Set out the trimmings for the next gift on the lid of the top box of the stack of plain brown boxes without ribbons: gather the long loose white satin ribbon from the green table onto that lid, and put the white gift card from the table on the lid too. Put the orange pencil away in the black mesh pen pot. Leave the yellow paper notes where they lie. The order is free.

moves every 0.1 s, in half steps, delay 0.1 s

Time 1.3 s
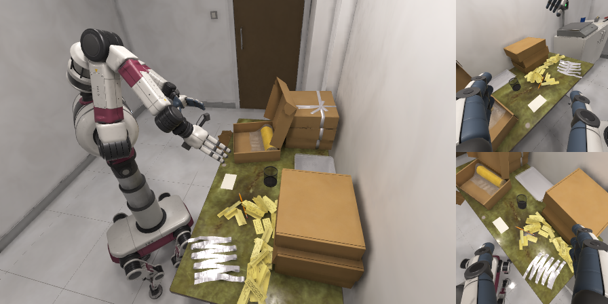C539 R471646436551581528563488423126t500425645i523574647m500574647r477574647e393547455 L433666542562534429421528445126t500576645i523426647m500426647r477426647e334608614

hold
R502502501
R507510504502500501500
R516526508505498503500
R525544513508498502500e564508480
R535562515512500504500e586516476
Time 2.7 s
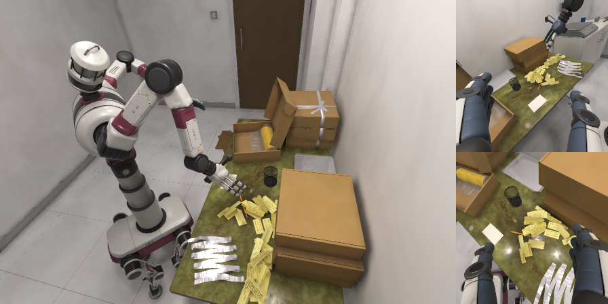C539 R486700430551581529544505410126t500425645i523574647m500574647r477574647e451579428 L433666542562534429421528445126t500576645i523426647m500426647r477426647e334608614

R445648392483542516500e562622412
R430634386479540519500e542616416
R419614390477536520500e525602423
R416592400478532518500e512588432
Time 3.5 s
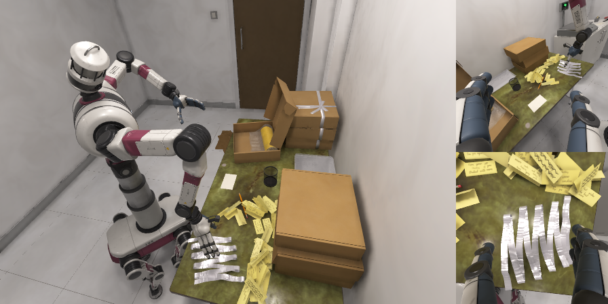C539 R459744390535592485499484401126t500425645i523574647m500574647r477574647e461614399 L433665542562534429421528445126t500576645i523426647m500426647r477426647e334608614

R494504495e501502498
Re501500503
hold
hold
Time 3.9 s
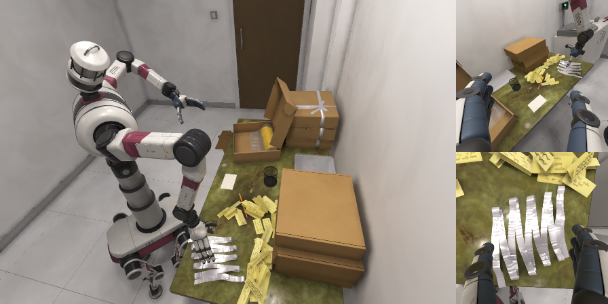C539 R457745388534593483498483401126t500425645i523574647m500574647r477574647e461615399 L433666542562534429421528445126t500576645i523426647m500426647r477426647e334608614

Rt500498499i500502499m500502499r500502499
Rt500491495i500509496m500509496r500509496
Rt500481488i500519489m500519489r500519489
Rt500477483i500524485m500524485r500524485
Rt500480484i500520486m500520486r500520486
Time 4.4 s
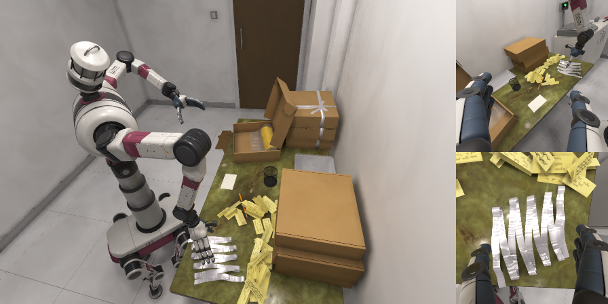C539 R457745388534593483498483401126t500414639i523586640m500586640r477586640e461615399 L433666542562534429421528445126t500576645i523426647m500426647r477426647e334608614

hold
hold
hold
hold
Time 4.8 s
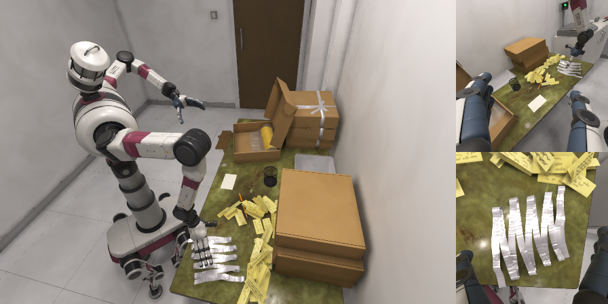C539 R457745388534593483498483401126t500398626i523602629m500602629r477602629e461615399 L433666542562534429421528445126t500576645i523426647m500426647r477426647e334608614

R501510498502500505500
R504524497505500512500
R506546496512500521500
R509562496516500530500
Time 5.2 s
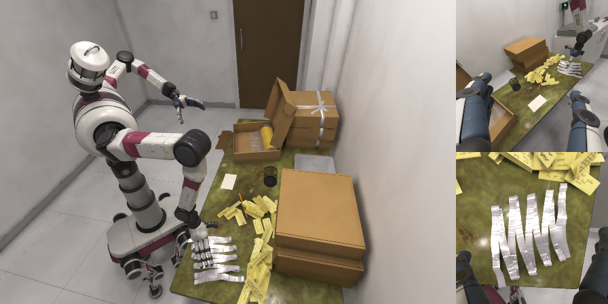C539 R457749388528595486499486401126t500398625i523602629m500602629r477602629e460617397 L433666542562534429421528445126t500576645i523426647m500426647r477426647e334608614

R512568495517500533500
R512566495517500533500
R508550497513500527500
R504532497509500518500
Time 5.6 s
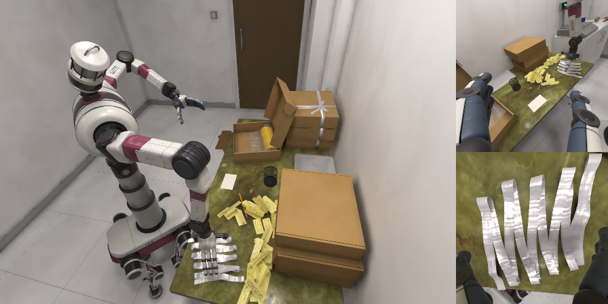C539 R459763387505600497501497400126t500398625i523602629m500602629r477602629e458626390 L433666542562534429421528445126t500576645i523426647m500426647r477426647e334608614

R501514498
hold
hold
R500502500
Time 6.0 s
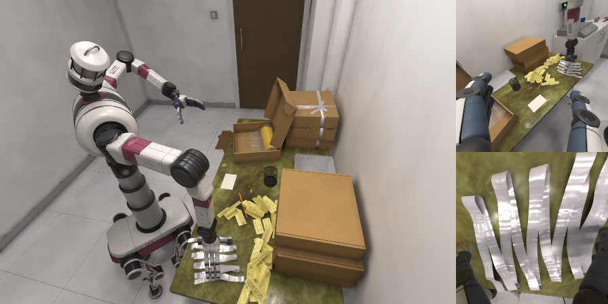C539 R459766387500600500501500400126t500398625i523602629m500602629r477602629e457628389 L433666542562534429421528445126t500576645i523426647m500426647r477426647e334608614

R501506498
R502508496
R500510496
R500510496
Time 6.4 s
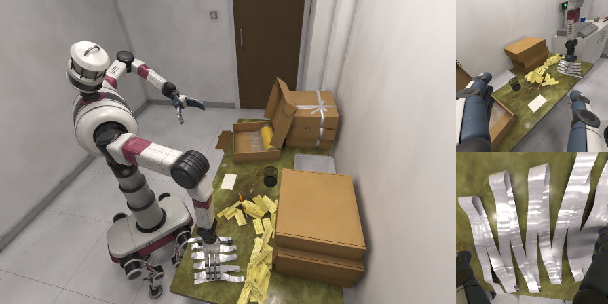C539 R459768386500600500501500400126t500398625i523602629m500602629r477602629e457630389 L433666542562534429421528445126t500576645i523426647m500426647r477426647e334608614

R499512497
R499512497
R500510496
R500510496
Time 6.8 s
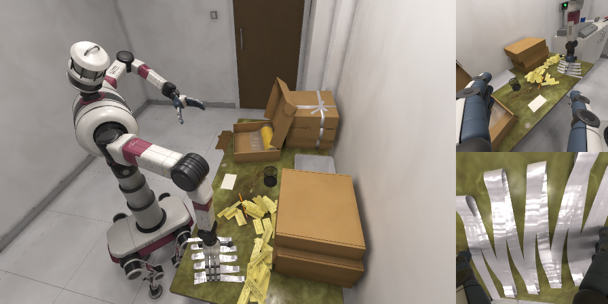C539 R459770385500600500501500400126t500398625i523602629m500602629r477602629e457632388 L433666542562534429421528445126t500576645i523426647m500426647r477426647e334608614

R501512498
R499512497
R500498500
hold
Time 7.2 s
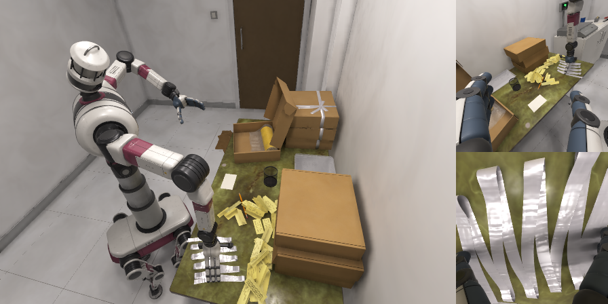C539 R459771385500600499501499400126t500397625i523603628m500603628r477603628e457633388 L433666542562534429421528445126t500576645i523426647m500426647r477426647e334608614

hold
R499500502
hold
hold
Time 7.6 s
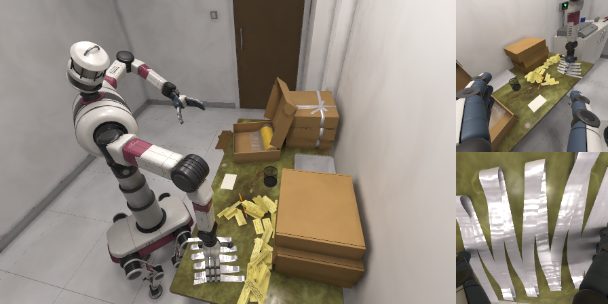C539 R459770385500600500501500400126t500397625i523603628m500603628r477603628e457633388 L433666542562534429421528445126t500576645i523426647m500426647r477426647e334608614

Rt500505504i500496503m500496503r500496503
Rt500513511i500486509m500486509r500486509
R500502500
Rt500513510i500488508m500487508r500487508
Rt500514511i500489508m500488508r500488508
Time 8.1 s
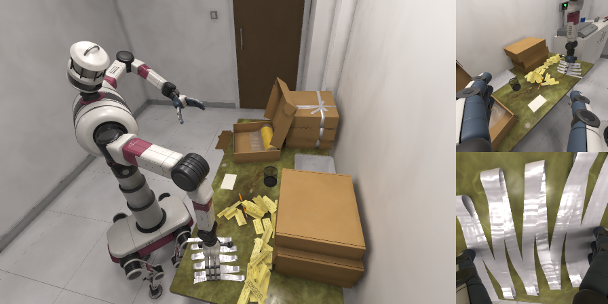C539 R459769385500600499501499400126t500404631i523594634m500594634r477594634e457632389 L433666542562534429421528445126t500576645i523426647m500426647r477426647e334608614

Rt500514510i500490506m500489507r500489507
Rt500516511i500492505m500490507r500490507
Rt500520511i500493504m500489507r500489507
Rt500520510i500486509m500484510r500484510
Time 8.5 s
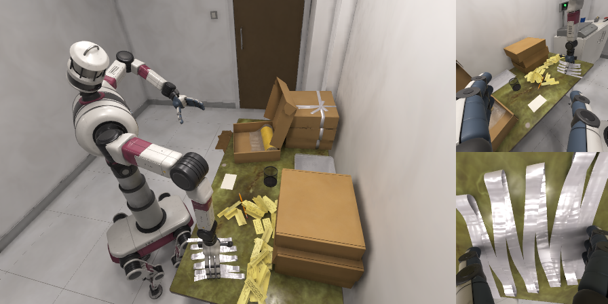C539 R459768385500600500501500400126t500409636i523589637m500590637r477590637e457631388 L433666543562534429421528445126t500576645i523426647m500426647r477426647e334608614

Rt500519509i500485509m500483509r500483509
Rt500513508i500483508m500482508r500482508
Rt500510507i500481506m500481507r500481507
Rt500512506m500485505r500485505
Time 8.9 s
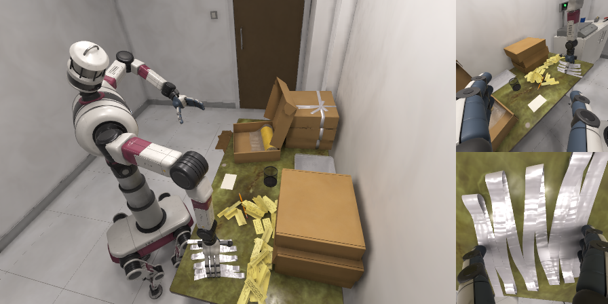C539 R459767385501600499501499400126t500414639i523580643m500580642r477581642e457630388 L433666543562534429421528445126t500576645i523426647m500426647r477426647e334608614

Rt500517506i500489504m500490504r500490504
Ri500493504m500493504r500493504
Rt500512506i500484504m500494504
Rt500507505i500493504m500492504r500492504
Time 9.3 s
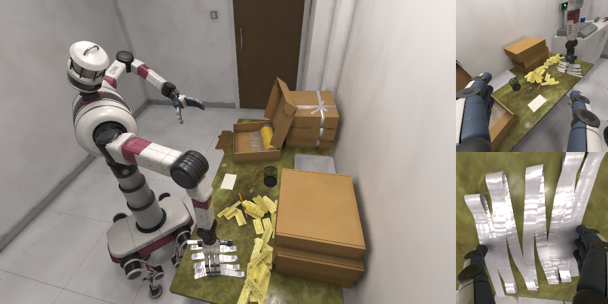C539 R459767385501600499501499400126t500417640i523579643m500580643r477580643e457630389 L433666543562534429421528445126t500576645i523426647m500426647r477426647e334608614

Rm500490504r500490504
Rt500512505i500487503m500489503r500490503
Rt500515505i500491503m500490503
Rt500514505i500491503m500492503r500492503
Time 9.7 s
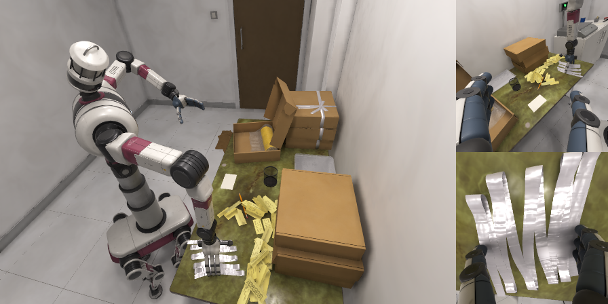C539 R459767385501600498501498400126t500416639i523576644m500577643r477578643e457630389 L433665543562534429421528445126t500576645i523426647m500426647r477426647e334608614

Rt500510505i500483503m500487503r500493503
Rt500507505i500481503m500481503r500485503
Ri500481503m500481503r500494503
Rt500511506i500480503m500480503r500488503
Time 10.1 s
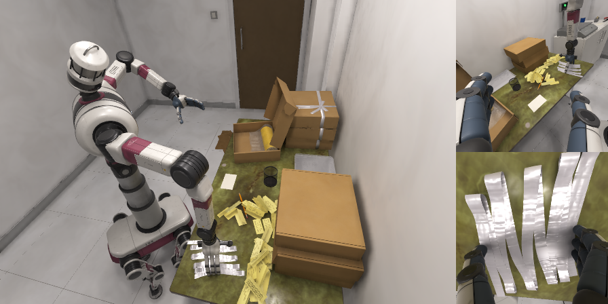C539 R459767384501600498501498400126t500414639i523572643m500572643r477575644e457630389 L433665542562534429421528445126t500576645i523426647m500426647r477426647e334608614

Rt500516506i500479504m500480504r500481503
Rt500517506i500480504m500479504r500482503
Ri500480503m500480503r500482502
Ri500481503m500481503r500481503
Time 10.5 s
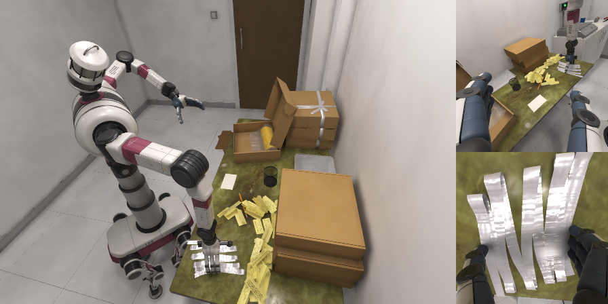C539 R460767384501600498500498400126t500418640i523565644m500565644r477567644e458630389 L433665543562534429421528445126t500576645i523426647m500426647r477426647e334608614

Rt500518505i500481503m500481503r500482503
Rt500521505i500481503m500481503r500481503
Rt500521504
Rt500519504i500482502m500482502r500482502
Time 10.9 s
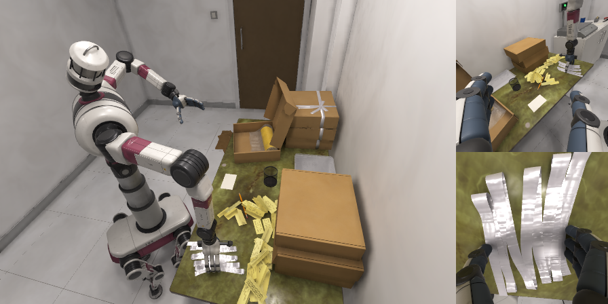C539 R460767384501600497500497400120t500424641i523561645m500561645r477563645e458629390 L433665543562534429421528445126t500576645i523426647m500426647r477426647e334608614

Rt500519504
Rt500520504i500483502m500483502r500483502
Rt500520504i500483502m500483502r500483502
Rt500520504i500483502m500483502r500483502
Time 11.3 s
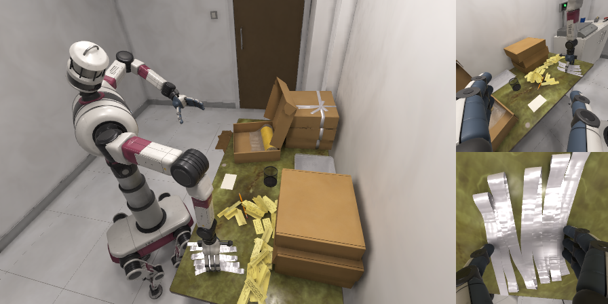C539 R460767384501600497500497400113t500428641i523558645m500558645r477559645e458629390 L433665543562534429421528445126t500576645i523426647m500426647r477426647e334608614

Rt500520504r500483502
Ri500484502m500483502
Rt500520504i500484502r500484502
Rt500520503
Rt500520503i500496501m500496501r500484501
Rt500520503
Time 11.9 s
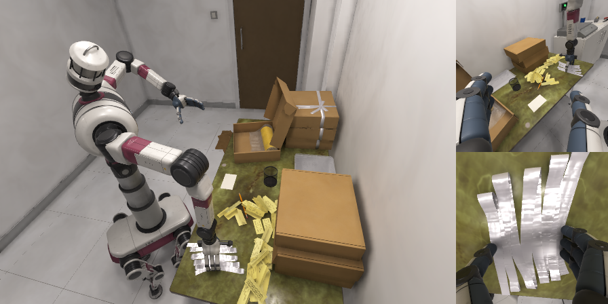C539 R460766384501600497500497400105t500432642i523555645m500555645r477555645e458629390 L433665543562534429422528445126t500576645i523426647m500426647r477426647e334608614

hold
Rt500507503i500496502m500496502r500484502
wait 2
Ri500497501m500497501
hold
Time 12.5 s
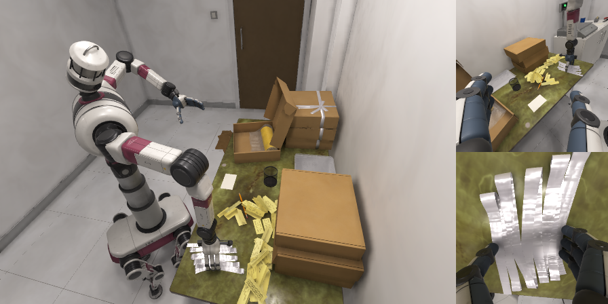C539 R460766385501600498500498400105t500433643i523556646m500556646r477554645e458629390 L433665543562534429421528445126t500576645i523426647m500426647r477426647e334608614

Rr500497501
Rt500513503i500494501m500494501r500494501
Rt500520503i500491501m500491501r500491501
R499532502t500524503i500488502m500488502r500487502
R499530502
Ri500487502m500487502
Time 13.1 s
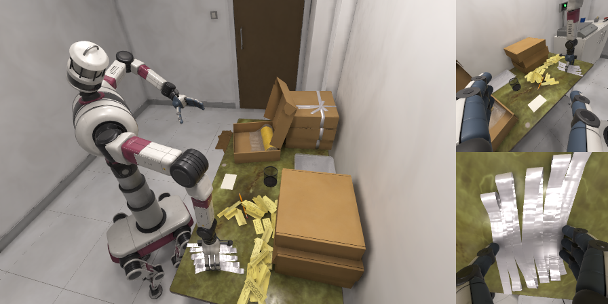C539 R460766385501600498501498400103t500436643i523557645m500557645r477555645e457629389 L433665543562534429421528445126t500576645i523426647m500426647r477426647e334608614

R499528502t500522502
R499528502
R500526500
R500524500
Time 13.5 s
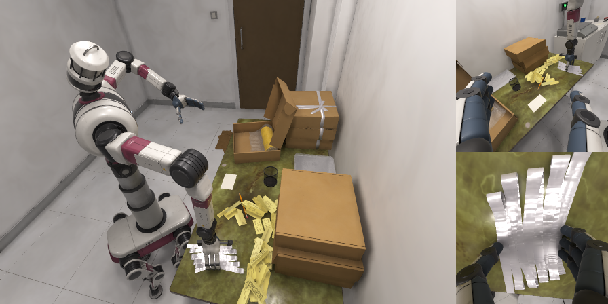C539 R460766385501600499501499400095t500442644i523554646m500554646r477552646e457629389 L433665543562534429421528445126t500576645i523426647m500426647r477426647e334608614

Rt500517501i500489501m500489501r500488501
R499522502
R499520502t500516500i500489500m500489500r500488500
R500518500
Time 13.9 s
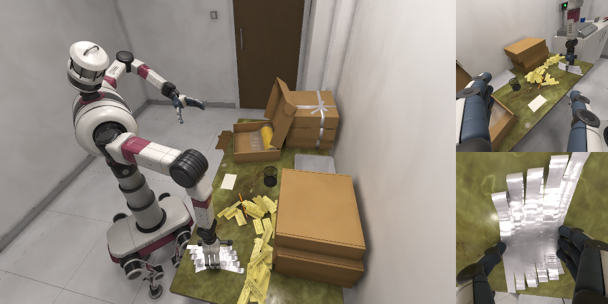C539 R460766385501600499501499400084t500448645i523550646m500550646r477548646e457628389 L433665543562534429421528445126t500576645i523426647m500426647r477426647e334608614

Rt500515500i500490500m500490500r500489500
R498516499t500514500i500490500m500490500r500490500
R499514502t500514499i500490500m500490500r500490500
R500512500t500515499i500489500m500489500r500489500
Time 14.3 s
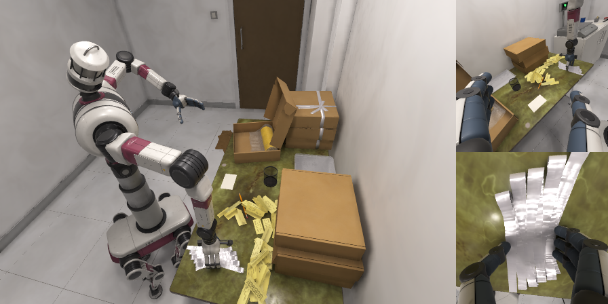C539 R459766385500600499501499400068t500456645i523542646m500542646r477540646e457628388 L433665542562534429421528445126t500576645i523426647m500426647r477426647e334608614

Rt500514499i500489500m500489500r500488500
R500510500t500513498i500488499m500488499r500488499
R499508502t500512498i500488499m500488499r500488499
R499506502t500511498i500489499m500489499r500489499
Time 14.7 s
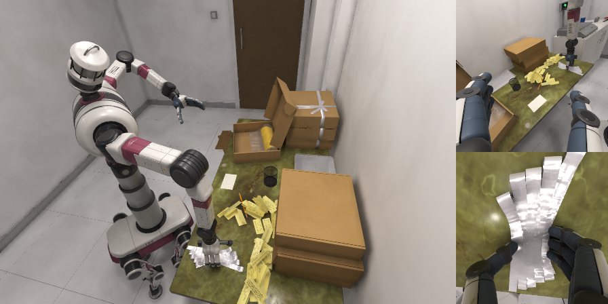C539 R460766385500600499501499400040t500472643i523530645m500530645r477527645e457628388 L433665542562534429421528445126t500576645i523426647m500426647r477426647e334608614

Rt500509499i500490500m500491500r500491500
Rt500508499i500491500m500492500r500492500
Rt500507499i500492500m500493500r500493500
R500504500t500507498i500493499m500493499r500493499
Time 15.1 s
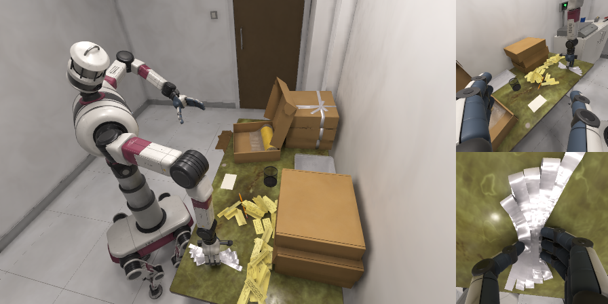C539 R459766385500600499501499400020t500482642i523520645m500520645r477517645e457628388 L433665542562534429421528445126t500576645i523426647m500426647r477426647e334608614

Rt500506498i500494499m500493499r500493499
Rt500506499i500494500m500494500r500494500
Rm500495500r500495500
Rt500504500i500496500m500496500r500496500
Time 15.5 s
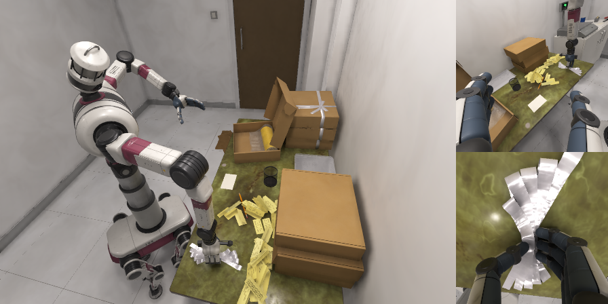C539 R459766385500600500501500400008t500488640i523514644m500513644r477511644e457628388 L433665542562534429421528445126t500576645i523426647m500426647r477426647e334608614

Rt500504500i500496500m500496500r500496500
Rt500502500
Rt500499502i500499501m500499501r500499501
Rt500497502
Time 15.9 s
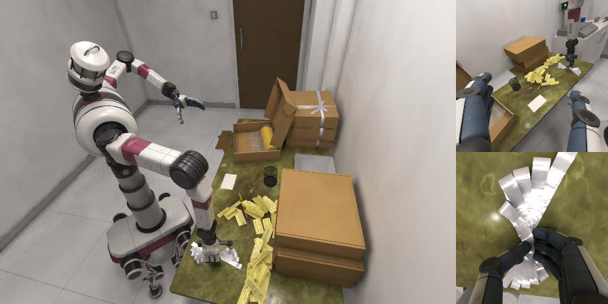C539 R459766385500600500501500400003t500490641i523510644m500511645r477507645e457628388 L433665542562534429421528445126t500576645i523426647m500426647r477426647e334608614

Rt500496502i500501501m500500501r500501501
hold
R500500500500498500500t500493503i500505502m500504502r500506502
R500496500500494500500t500480504i500520503m500519503r500522503
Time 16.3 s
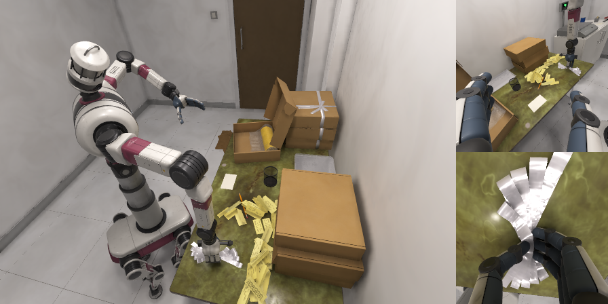C539 R459766385500600500501500400007t500486643i523511645m500511646r477508646e457628388 L433665542562534429421528445126t500576645i523426647m500426647r477426647e334608614

R500486500500482500500t500467503i500534502m500532502r500532503
R502474501500472500500t500467500i500528501m500534500r500534500
R504472502500458500500t500476499i500523498r500525498
R504482502500442500500
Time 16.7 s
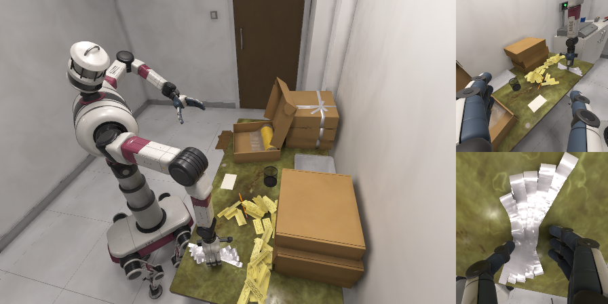C539 R460761385501600500527500404077t500452645i523545647m500547647r477546647e457624388 L433665542562534429421528445126t500576645i523426647m500426647r477426647e334608614

R505492503500434500500i500507499m500505499
R507496504502432501500
R510498503502430501500t500499500
R508498502500430500500
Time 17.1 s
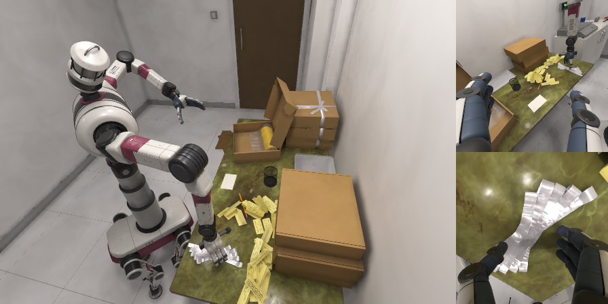C539 R461760386500600501570500429084t500449645i523550647m500550647r477550646e457622389 L433665542562534429421528445126t500576645i523426647m500426647r477426647e334608614

R507498504500430500500
R509498504500432500500
R510500503500432500500
R508500502500432500500
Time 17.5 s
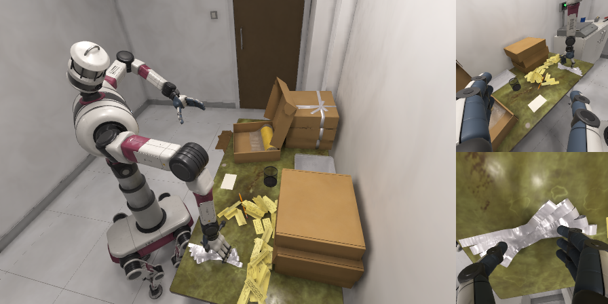C539 R463760387500600500594500467084t500449645i523550647m500550647r477550646e458622390 L433665542562534429421528445126t500576645i523426647m500426647r477426647e334608614

R505504503500442500500
R505512503500456500500
R504516502500474500500
R500516500500490500500
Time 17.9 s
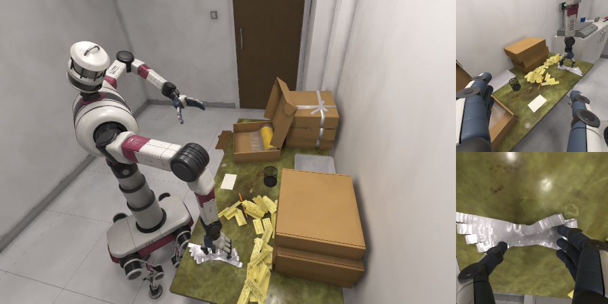C539 R464762387500600500600500501084t500448645i523550647m500550647r477550646e458624391 L433666542562534429421528445126t500576645i523426647m500426647r477426647e334608614

R500510500
hold
hold
hold
R499506502
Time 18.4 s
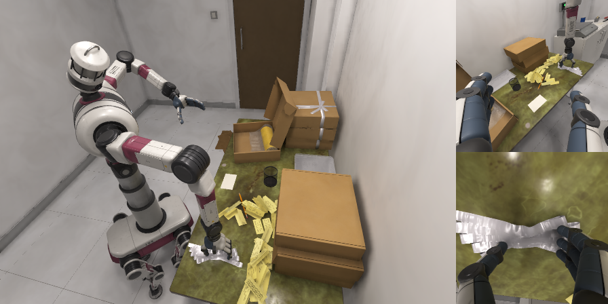C539 R464763387500600500600500501084t500448645i523550647m500550647r477550646e458625391 L433665542562534429421528445126t500576645i523426647m500426647r477426647e334608614

R501512503
R501514503
R500514500
hold
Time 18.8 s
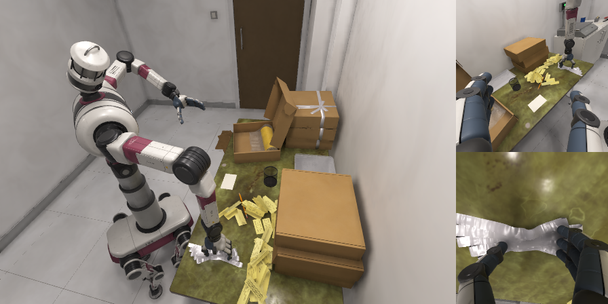C539 R464765387500600500600500500084t500448645i523550646m500550646r477550646e459628392 L433665542562534429421528445126t500576645i523426647m500426647r477426647e334608614

hold
hold
Rt500505500i500496500m500495500r500495500
Rt500506500i500495500r500494500
Ri500495500m500494500r500494500
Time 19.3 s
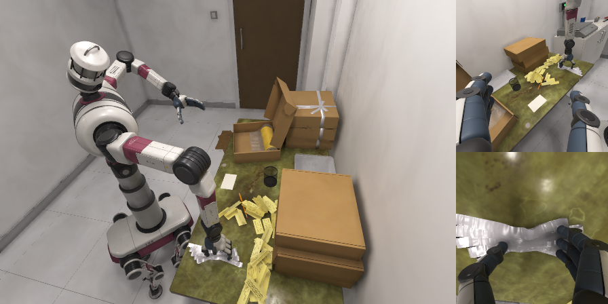C539 R464765387500600500600500500079t500451645i523548646m500547646r477547646e459628392 L433666542562534429421528445126t500576645i523426647m500426647r477426647e334608614

Ri500494500m500494500r500494500
Ri500495500m500495500r500494500
Rt500502500i500494501m500495501r500494501
Rt500503500i500495501m500495501r500495501
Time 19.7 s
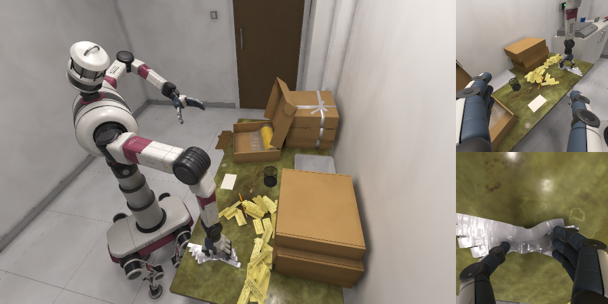C539 R464765387500600500600500500071t500453645i523542646m500542646r477540646e459628392 L433666542562534429421528445126t500576645i523426647m500426647r477426647e334608614

R498506499t500504500i500495500m500495500r500495500
Rt500505500i500495500m500495500r500495500
R498504499t500505500i500495500m500495500r500495500
Rt500505500i500495500m500495500r500495500
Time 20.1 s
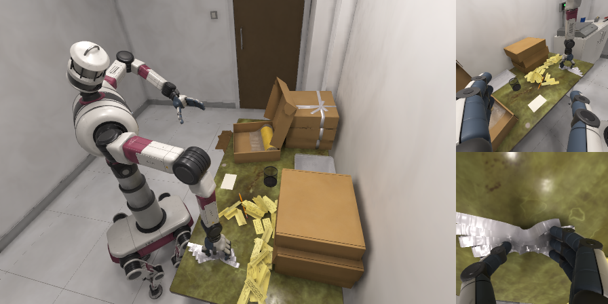C539 R464765387500600500600500500062t500457645i523537646m500536646r477535646e459628392 L433666542562534429421528445126t500576645i523426647m500426647r477426647e334608614

Rt500505500i500495500m500495500r500495500
Rt500505500i500495500m500495500r500495500
Rt500505500i500495500m500495500r500496500
R500506500t500505500i500495500m500495500r500496500
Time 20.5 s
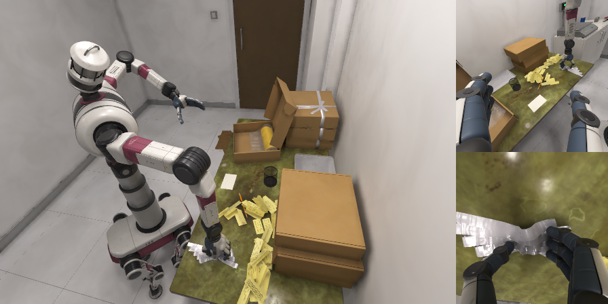C539 R464765387500600500600500500050t500462645i523530646m500530646r477529646e458628391 L433666542562534429421528445126t500576645i523426647m500426647r477426647e334608614

Rt500505500i500496500m500495500r500496500
R498504499t500505500i500496500m500496500r500496500
Rt500505500i500496500m500496500r500496500
Rt500505500i500496500m500496500r500496500
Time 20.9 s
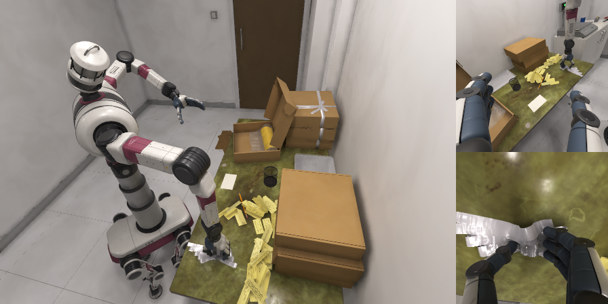C539 R464765387500600500600500500040t500467645i523525646m500525646r477525646e458628391 L433666542562534429421528445126t500576645i523426647m500426647r477426647e334608614

Rt500505500i500496500m500496500
R500506500i500496501m500496501r500497501
Rt500504501i500496501m500496501r500497501
Rt500504500i500496500m500496500r500496500
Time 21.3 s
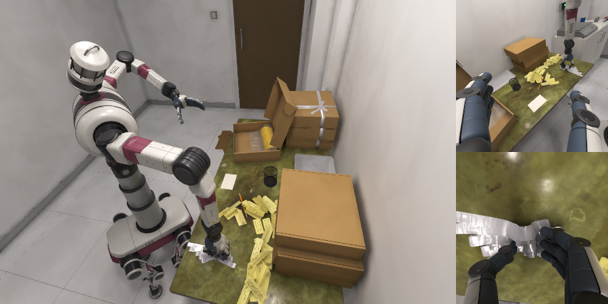C539 R464765388500600500600500500032t500471645i523521646m500520647r477521646e458628391 L433665542562534429421528445126t500576645i523426647m500426647r477426647e334608614

R498504499t500504500i500495500m500495500r500496500
Rt500505500i500495500m500495500r500496500
Ri500496500m500496500r500496500
R498506499t500504500i500496500m500495500r500496500
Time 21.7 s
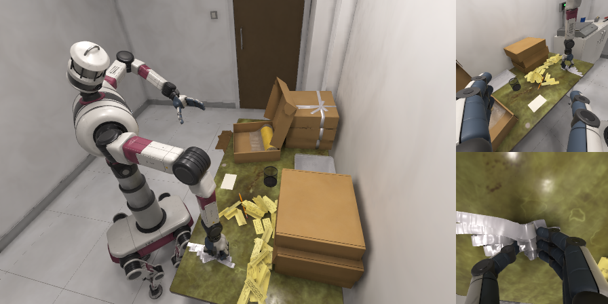C539 R464765388500600500600500500022t500476645i523515646m500515646r477516646e458628391 L433666542562534429421528445126t500576645i523426647m500426647r477426647e334608614

Rt500504500i500496500m500496500r500496500
R501504498t500504500i500496500m500496500r500496500
Ri500496500m500496500r500496500
Rt500503500i500496500m500496500r500496500
